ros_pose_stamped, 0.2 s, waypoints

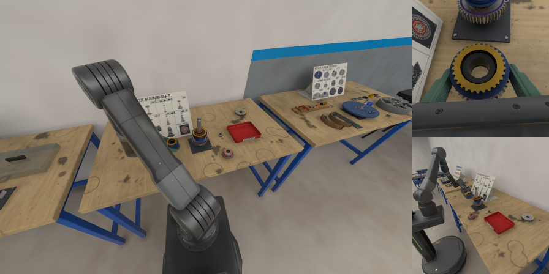R 495 110 65, 25 -70 -67, -94 -33 0, 82. Camera -86 -10 688, 70 -10 -70, -14 -99 0
pose: {position: {x: 0.4947, y: 0.1101, z: 0.0653}, orientation: {x: 0.745, y: -0.528, z: 0.334, w: 0.235}}
gripper: {position: 0.0820}

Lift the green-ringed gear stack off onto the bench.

pose: {position: {x: 0.4935, y: 0.1157, z: 0.0406}, orientation: {x: 0.744, y: -0.527, z: 0.336, w: 0.236}}
gripper: {position: 0.0721}
